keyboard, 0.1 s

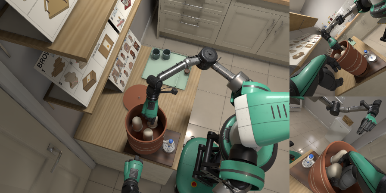R 39 1240 476, 1 100 1, -19 2 -98, 27, tips 15 18 124, 15 77 125, 6 44 70, -10 40 62, -21 40 56. L -45 1168 208, -11 95 29, -24 26 -93, 24, tips 15 -27 124, 23 -67 125, 6 -66 125, -10 -40 66, -22 -40 59. Base. Camera 1556, 0 90 43, 100 0 0

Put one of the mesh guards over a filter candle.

R> w1 e11 x15 middle 0 0 -2 ring 0 0 -2 L> x1
